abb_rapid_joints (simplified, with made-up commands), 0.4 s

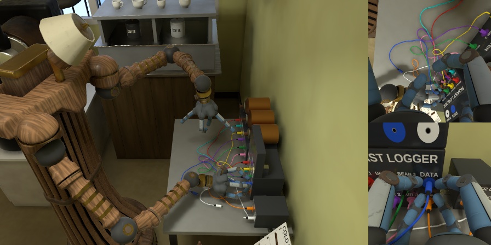R joints 22 50 -93 89 -29 -51 -140, 857 130 98, 94 30 -18, 10 -72 -69, 36, tips 0 -33 177, 27 1 176, 1 23 176, -24 0 176. L joints 67 92 -84 121 91 -90 -41, 597 330 252, 9 -1 -100, 8 100 0, 23, tips 0 21 162, 146 0 157, 0 -21 163, -145 0 159. Torso joints 349. Base. Camera 915 -870 1328, -27 72 -64, 95 31 -5
T_ROB_R: MoveAbsJ [21.9,50.2,-92.9,89.1,-29.4,-51.5,-139.7], v10, fine, tool0;
T_ROB_R: g_MoveTo 36.4;
T_ROB_R: Set_thumb [0.0,-32.8,176.7];
T_ROB_R: Set_index [26.9,1.4,175.8];
T_ROB_R: Set_middle [0.5,23.2,175.7];
T_ROB_R: Set_ring [-24.1,-0.2,175.8];
T_ROB_L: MoveAbsJ [67.4,92.1,-84.5,120.9,90.7,-90.2,-41.3], v10, fine, tool0;
T_ROB_L: g_MoveTo 22.9;
T_ROB_L: Set_thumb [0.0,21.2,162.5];
T_ROB_L: Set_index [146.5,-0.2,156.9];
T_ROB_L: Set_middle [0.1,-21.3,163.0];
T_ROB_L: Set_ring [-145.0,0.0,158.5];
Set_torso [348.6];
Set_base [0.0,0.0,0.0];

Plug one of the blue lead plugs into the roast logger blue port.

T_ROB_R: MoveAbsJ [22.4,50.1,-93.2,90.0,-29.3,-52.0,-140.1], v20, fine, tool0;
T_ROB_R: g_MoveTo 76.4;
T_ROB_R: Set_thumb [0.0,-48.3,179.1];
T_ROB_R: Set_index [47.8,0.4,178.6];
T_ROB_R: Set_middle [0.3,47.1,178.5];
T_ROB_R: Set_ring [-47.5,0.2,178.7];
T_ROB_L: g_MoveTo 23.1;
T_ROB_L: Set_index [146.9,-0.2,156.7];
T_ROB_L: Set_middle [0.1,-21.1,163.0];
T_ROB_L: Set_ring [-145.7,0.0,157.4];
